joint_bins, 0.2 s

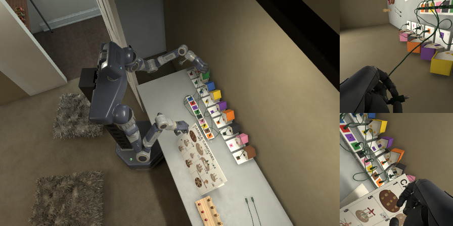R joints 53 32 -56 130 24 -103 -13, 420 -210 264, 18 -31 -94, 86 51 0, 11, tips 18 28 106, 17 66 108, 6 43 74, -10 40 66, -21 39 60. L joints 49 43 -39 88 64 -64 -99, 631 286 298, 83 14 -54, -19 98 -4, 1, tips 18 -34 106, 19 -56 109, 7 -44 65, -10 -42 58, -21 -41 53. Torso joints 616. Base. Camera 367 -730 1607, -2 45 -89, 100 -2 -3

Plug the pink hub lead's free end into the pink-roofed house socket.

127 129 129 128 130 126 129 29 128 128 128 128 128 128 128 128 128 128 128 128 128 128 128 129 128 128 129 128 128 128 0 128 128 128 128 128 128 128 128 128 128 128 128 128 128 128 128 141 108 113
